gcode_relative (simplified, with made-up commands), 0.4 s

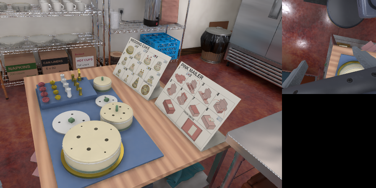R 217 -334 1126, 0 0 -100, 0 100 0, 110. Base. Camera 157 -711 1502, 73 43 -53, 55 -83 9

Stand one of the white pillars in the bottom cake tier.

G91 G1 X-0.4 Y0.9 Z0.2
M100 (base) 64.7 96.3 -11.3
